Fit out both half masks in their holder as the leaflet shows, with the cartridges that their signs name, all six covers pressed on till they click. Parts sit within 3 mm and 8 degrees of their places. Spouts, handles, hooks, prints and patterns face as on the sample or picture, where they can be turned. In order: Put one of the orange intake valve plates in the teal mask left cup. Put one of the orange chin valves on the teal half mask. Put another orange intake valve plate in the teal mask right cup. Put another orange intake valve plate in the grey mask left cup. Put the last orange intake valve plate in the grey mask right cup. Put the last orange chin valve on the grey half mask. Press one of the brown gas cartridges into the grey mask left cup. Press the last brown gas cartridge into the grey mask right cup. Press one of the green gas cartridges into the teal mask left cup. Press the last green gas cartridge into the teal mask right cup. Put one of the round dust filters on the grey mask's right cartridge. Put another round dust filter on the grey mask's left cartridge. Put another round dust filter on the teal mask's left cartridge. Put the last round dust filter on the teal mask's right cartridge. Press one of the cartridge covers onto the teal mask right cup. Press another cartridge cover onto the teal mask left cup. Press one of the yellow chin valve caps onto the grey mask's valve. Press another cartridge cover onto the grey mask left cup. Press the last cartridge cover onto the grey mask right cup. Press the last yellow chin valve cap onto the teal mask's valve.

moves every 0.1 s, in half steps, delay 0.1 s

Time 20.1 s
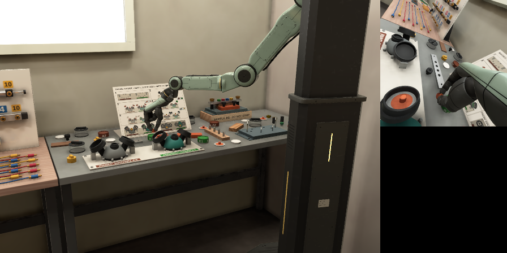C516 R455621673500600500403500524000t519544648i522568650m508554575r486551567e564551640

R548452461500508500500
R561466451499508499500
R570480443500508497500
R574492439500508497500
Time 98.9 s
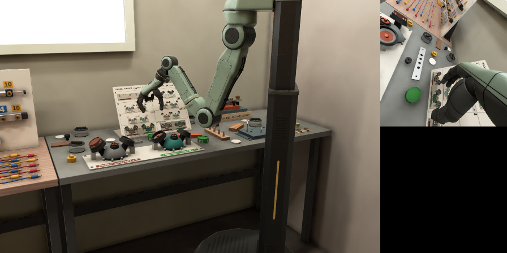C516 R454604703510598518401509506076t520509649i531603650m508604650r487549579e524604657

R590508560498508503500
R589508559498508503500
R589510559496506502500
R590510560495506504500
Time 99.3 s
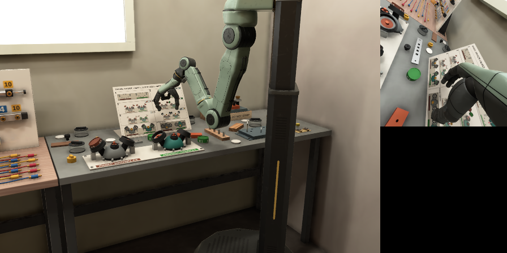C516 R471605714507599515401506511076t520509649i531603650m508604650r487549579e535606659

R591514558495506504500
R590516557493508502500
R588518556493508502500
R589520559493506502500
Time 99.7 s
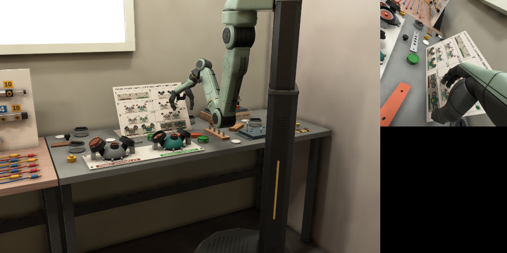C516 R492608727504599510401503515076t520509649i531603650m508604650r487549579e543607662

R589522559493506502500
R587524560493506502500
R586528559494506501500
R586532559494504501500
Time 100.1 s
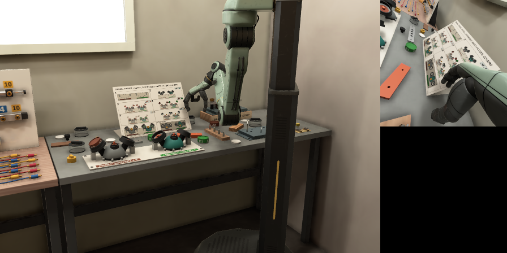C516 R511613740501600504402500520076t520509649i531603650m508604650r487549579e549606668

R584536558496504502500
R581538555497504500500
R570540547
R555540537
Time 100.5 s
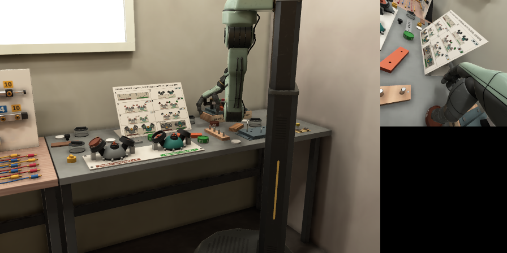C516 R532622754499600500403499523076t520509649i531603650m508604650r487549579e556603675

R534534524
R517526514501500498500
R508514506
R502504501
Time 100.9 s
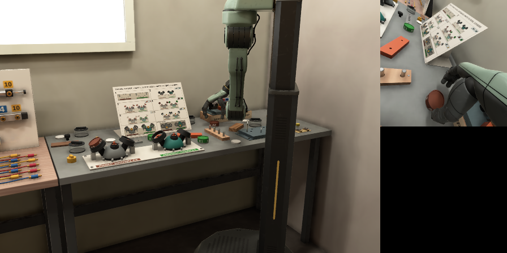C516 R539629759499600500403500523076t520509649i531603650m508604650r487549579e559602677

hold
hold
R500500500
hold
R500506500
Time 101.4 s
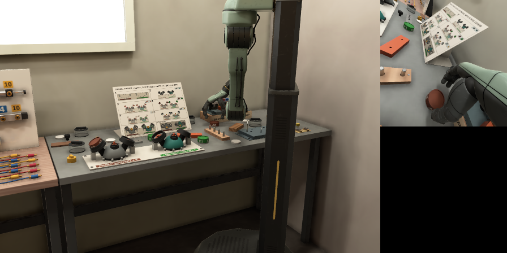C516 R539629759500600500403500523076t520509649i531603650m508604650r487549579e559602677

R500516500
R500524500
R501528498
R501526498t500504500i500496500m500496500
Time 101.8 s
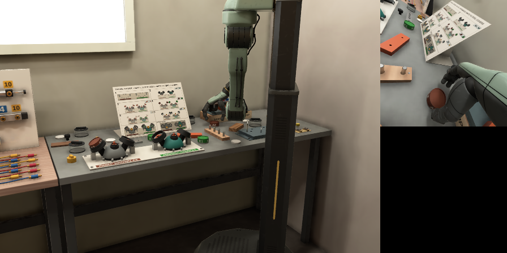C516 R539632759500600500403500523076t520509649i531603650m508604650r487549579e559602676

R500520500t500508500i500492500m500493500
R498512499t500510500i500490500m500490500
R498506499t499511500i500489500m500490500
Rt499510500i500490500m500489500
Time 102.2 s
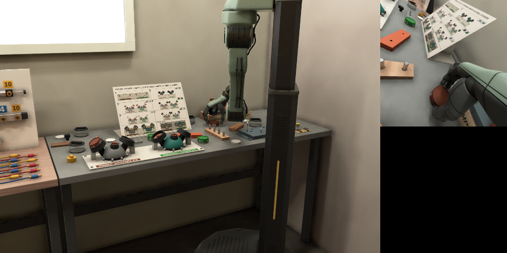C516 R539637759500600500403500523062t520516649i531596650m508597650r487549579e559603675

Rt500508500i500495500m500495500
Rt501501500i499499500m500499500
Rt501508498i499497499m500497498r500500498
Rt502514498i499494499m500494498r500500496
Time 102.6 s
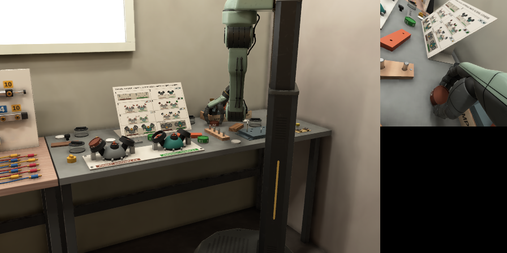C516 R539637759500600500403500523052t519520649i531590650m508591651r487549579e559603675

Rt501516497i499493499m500493498
R500496500t501517497i499490499m500491498r500500497
R500492500r500500497
R500482500r500500497
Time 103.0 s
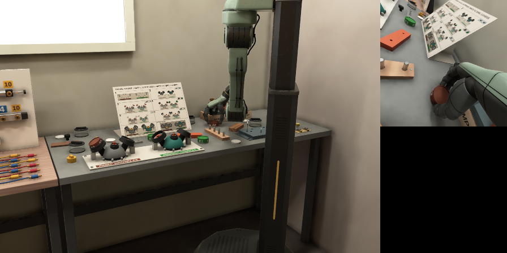C516 R539637759500600500403500523050t520521648i531590650m508591650r487549575e559603675

R500472500r500500497
R500466500r500501497
R500466500
R500476500r500501497
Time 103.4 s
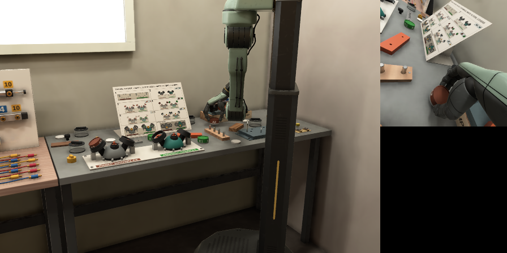C516 R539632759500600500403500523050t520521648i531590650m508590650r487549571e559602676

hold
R500498500
Rr500502498
hold
R500492500
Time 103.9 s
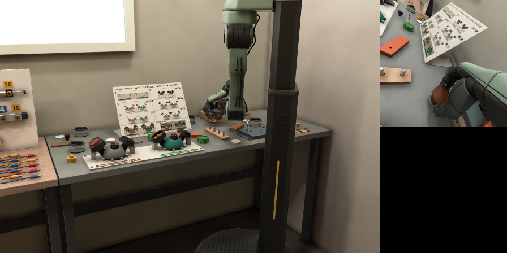C516 R539629759500600500403500523050t520521648i531590650m508590650r487551568e559602677

R496482502
R482468506500504503500
R465458513499512507500
R455452518501516508500
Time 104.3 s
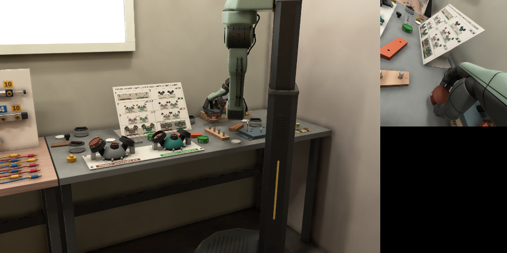C516 R538625760499600500403499524050t520521648i531590650m508590650r487552567e559601679

R451452520501516508500
R459456516501512508500
R475464509
R492476504
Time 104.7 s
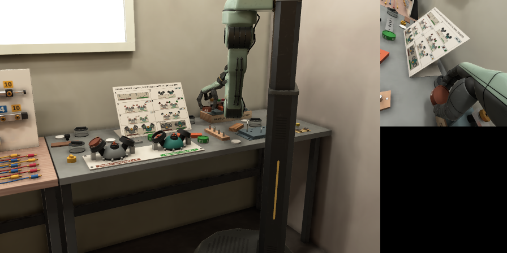C516 R527614764493600501406493535050t519521648i531590650m508590650r487552567e556600682

R499490502500500500500
hold
hold
B497500502
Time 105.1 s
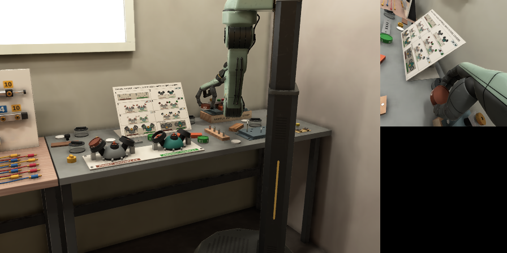C516 R526611764493600501407493535050t519521648i531590650m508590650r487552567e556599683

B489500509
B477500518
B466499527
R505496497 B457499534
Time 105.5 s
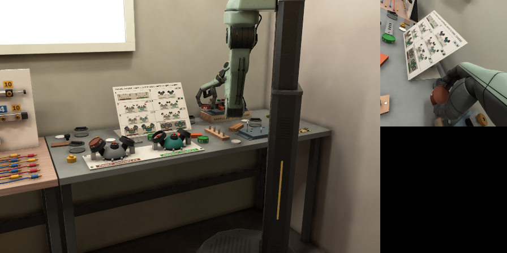C516 R527612762493600501406493533050t519521648i531590650m508590650r487552567e560599682

B451498538
R499500499 B447498541
B445498541
B447498540
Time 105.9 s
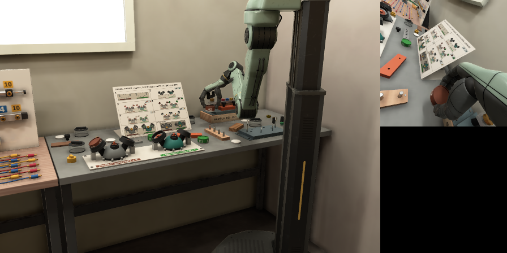C516 R533612752493600500403493521050t519521648i531590650m508590650r487552567e575599676

B451498538
B459499531
B468499524
R497500502 B479499517
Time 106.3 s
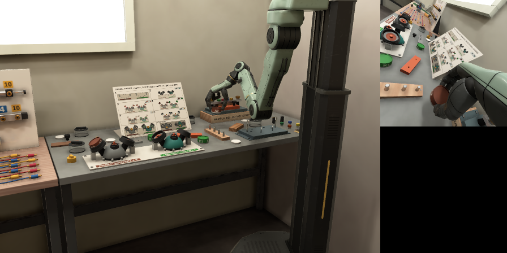C516 R542611742492600499401492510050t519521648i531590650m508590650r487552567e591599671

R498500501 B490500508
B498500505
B501500514
B501500527
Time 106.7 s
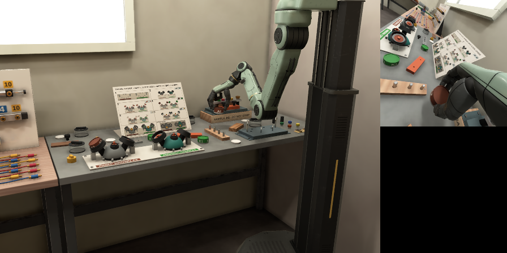C516 R543611740492600499401492507050t519521648i531590650m508590650r487552567e595599671

R499498498 B500500539
B500500548
R499500498 B500500554
B500500557
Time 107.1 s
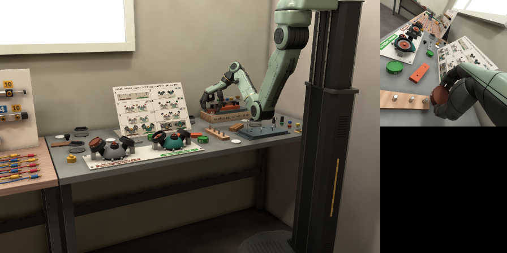C516 R531611730493600498400493496050t519521648i531590650m508590650r487552567e590599667

R499500498 B500500558
B500500557
B500500552
B500500545
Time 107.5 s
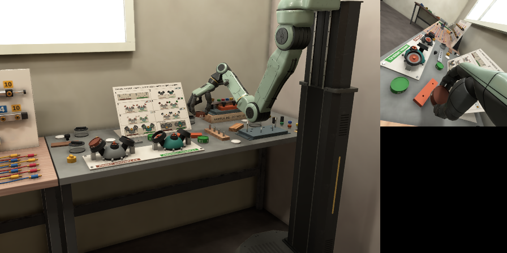C516 R513612711493600497403493478050t519521648i531590650m508590650r487552567e583599660

B500500537
B500500526
R500498502 B500500514
R503498503
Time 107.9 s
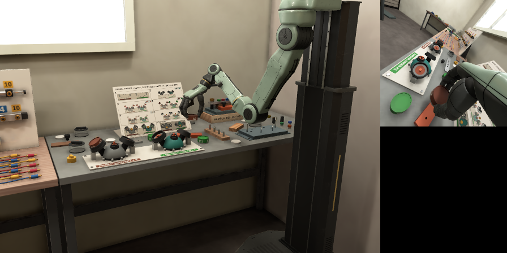C516 R504612698494600496406493467050t519521648i531590650m508590650r487552567e579599655

hold
hold
hold
hold
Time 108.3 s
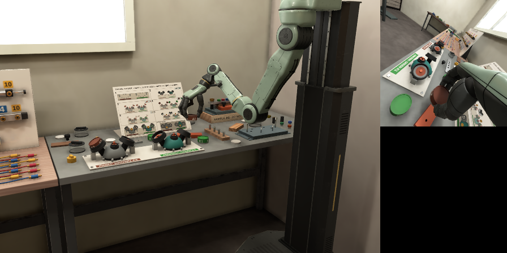C516 R504611697494600496406493466050t519521648i531590650m508590650r487552567e579599654

E491499
E467495
E436490
E412485
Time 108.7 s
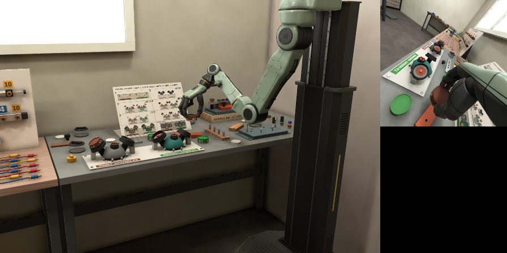C516 R504611697494600496406493466050t519521648i531590650m508590650r487552567e579599655

E405484
E421487
hold
hold
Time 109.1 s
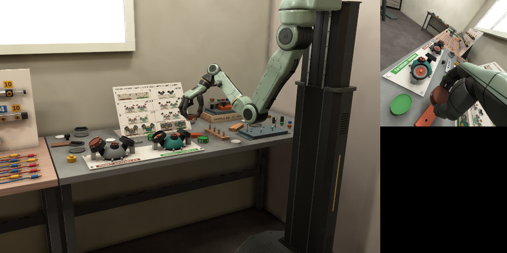C516 R504611697494600496406493466050t519521648i531590650m508590650r487552567e579599655

hold
hold
hold
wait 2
R495492494
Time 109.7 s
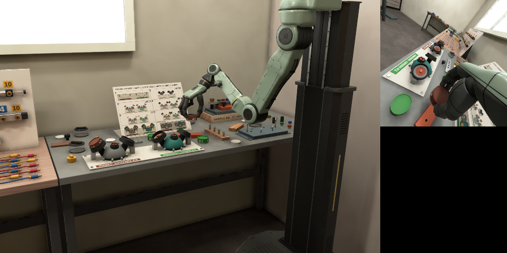C516 R504611697494600496406493466050t519521648i531590650m508590650r487552567e579599655

R484484484
R467480470498504501500
R451480458498508504500
R441484445498514507500
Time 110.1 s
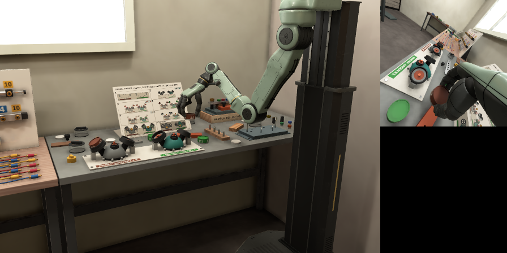C516 R500609693493600496406492467050t519521648i531590650m508590650r487552567e577599654

R434488441496522508500
R433490439493526511500
R434494438492528512500
R436496439490530513500
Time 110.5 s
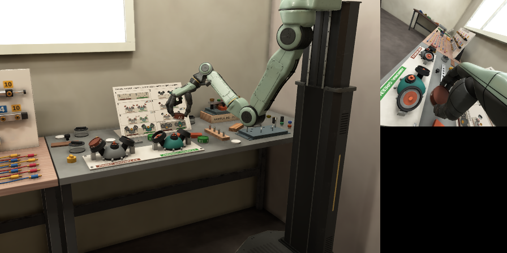C516 R485606681487599494403486482050t519521648i531590650m508590650r487552567e575600646

R434496441490530513500
R434498441490528513500
R436502439490528513500
R437504441489528512500
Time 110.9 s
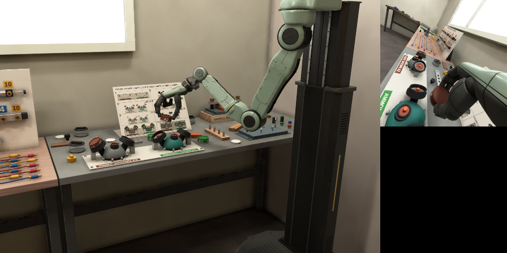C516 R470605667477597491403477505050t519521648i531590650m508590650r487552567e574603637

R437506444489528512500
R435508442488528513500
R437510441486526512500
R435514442488524510500
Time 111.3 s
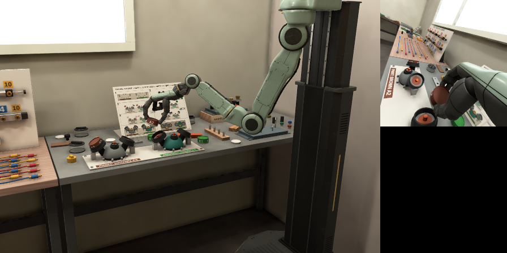C516 R455606654467594488409471528050t519521648i531590650m508590650r487552567e573604630

R433518442489522509500
R438520445492514506500
R447522456495508504500
R463520471
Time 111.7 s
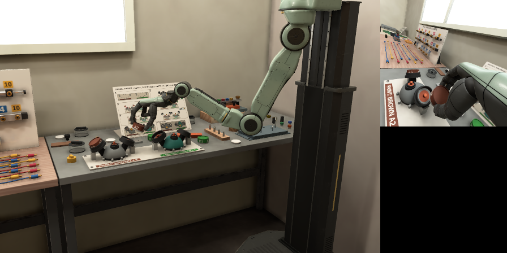C516 R441610641460590486416469544050t519521648i531590650m508590650r487552567e568603624

R479518484
R489510493
hold
hold
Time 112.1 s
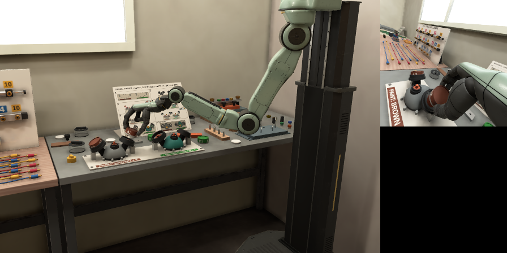C516 R435613636459590486417469546050t519521648i531590650m508590650r487552567e565601623

hold
R498506501
R497512500
R496514498
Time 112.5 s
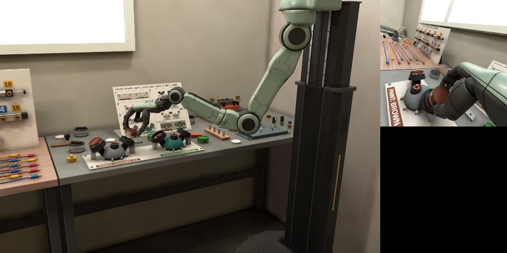C516 R434614637459590486417469546050t519521648i531590650m508590650r487552567e565601623

R493514495
R492512494497500500500
R491512492
R492514496494498502500
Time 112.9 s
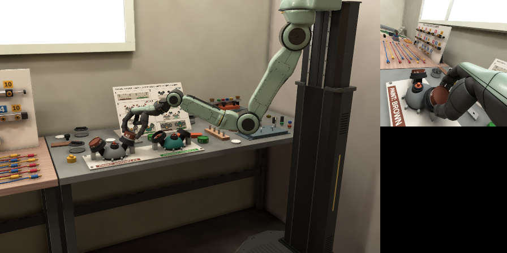C516 R433618636459590485417469546050t519521648i531590650m508590650r487552567e565601622

R494516500490496506500
R496520501490496506500
R494522502491498505500
R492522499
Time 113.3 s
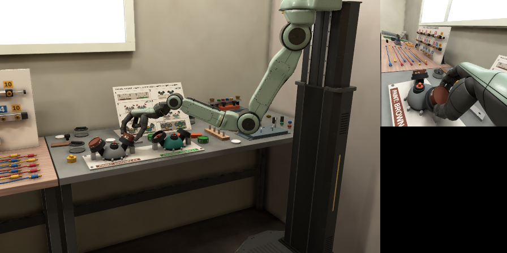C516 R431620635456587478417469546050t519521648i531590650m508590650r487552567e566601623

R492522496
Rt501517498i500491498m499493499
R496520495
hold
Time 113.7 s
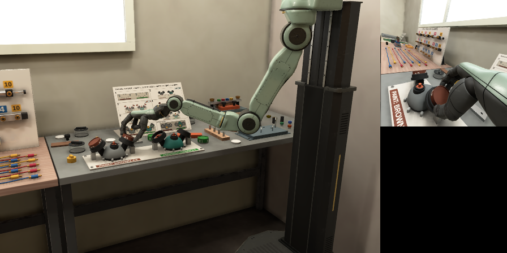C516 R430621635454586477418468546050t519519648i531588650m508589649r487552567e566601624

hold
R502512499t501514498i499495499m500496500
R504506499t500505500i500498500m500499500
R503502500t500499500i500499500m500500499
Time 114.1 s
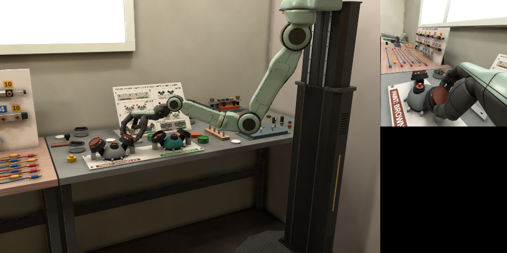C516 R431621635454586478418468546050t519520649i532589650m508589649r487552567e566602623

R503500500i500499500m500500499
R504498502t500499500i499500500m500501500
R504496502t500499500i500501500
R507488505t500497500i500503500m500503501
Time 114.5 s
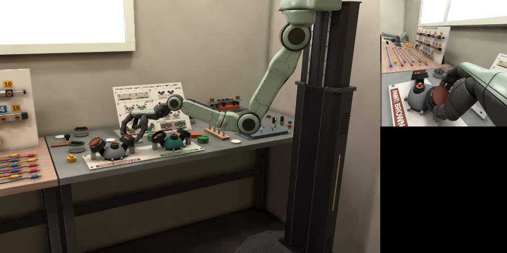C516 R431621635455586477417469546054t519517649i532590650m508591648r487552567e566602624

R512478508t500498500i500502500m500501500r500500501
R521464516502498499500t500496500i500506500m500505500r500499502
R527454529502498496500t500494500i499509500m500508501r500497507
R528458549505498490500t500493500i499510500m500510501r500497508
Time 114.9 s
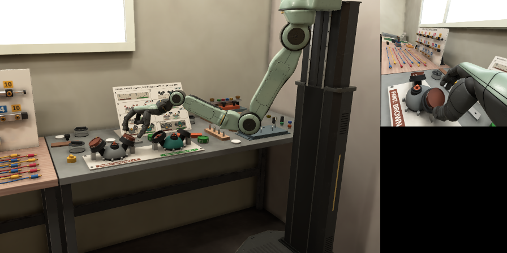C516 R435615638456587477416469545061t519514649i532595650m508594649r487551569e567602624

R530470569508498485500m500507501r500498508
R527482582512498480500t500498500m500504500r500499505
R525494589513496476500r500500504
R522500591513496476500
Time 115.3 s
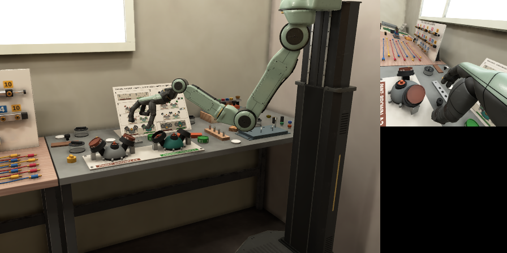C516 R442609654467593483412477542076t519508649i531603650m508603650r487548578e564600630

R521506590513496476500
R521514587515496474500
R521526584515498474500
R522540578513498478500
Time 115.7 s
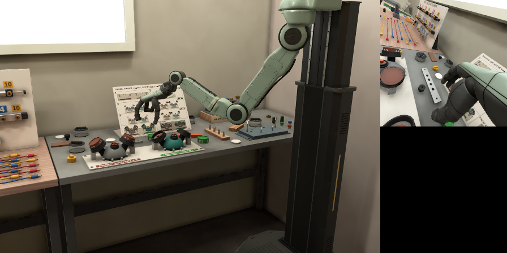C516 R447612675486599492408490538076t519508649i531603650m508604650r487549580e557595639

R518552571512496480500
R514558554508498485500
R509556539506500492500
R507546520
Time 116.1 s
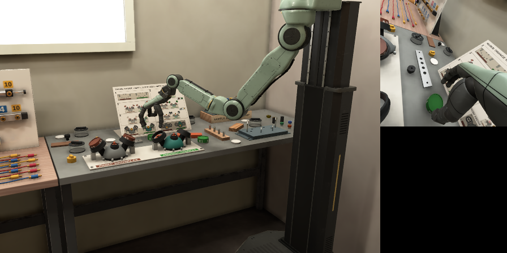C516 R452624689499600499407500536076t519508649i531603650m508604650r487549580e554591644

R504530507
R501514502
R500504500
hold
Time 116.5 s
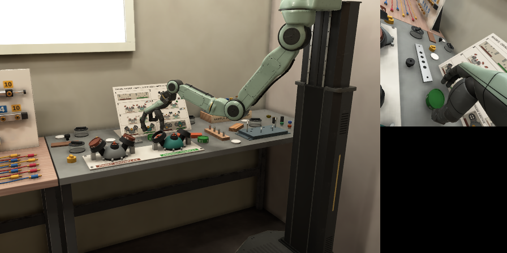C516 R452629691500600500407500536076t519508649i531603650m508604650r487549580e556592645

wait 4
R500500497
hold
hold
hold
R500510500
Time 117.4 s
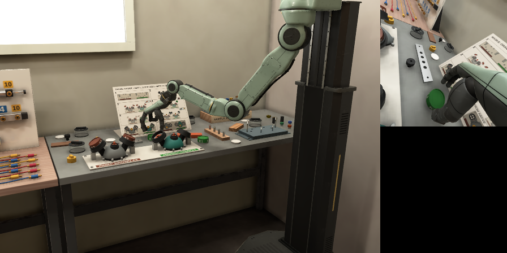C516 R452629691500600500407500536076t519508649i531603650m508604650r487549580e556592644

R498520501
R498526501500498500500
R500526500t500501500i500498500m500498500
R502522499t500505500i500494500m500495500
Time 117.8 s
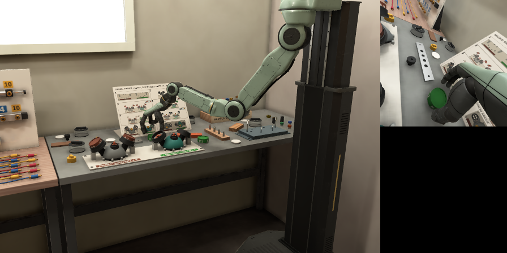C516 R452633691500600500406500535076t519508649i531603650m508604650r487549580e556592644

R500514500t500508500i500491500m500492500
Rt500511500i500490500m500490500
R500502500t500511500i500490500m500489500
Rt500510500i500495500m500494500
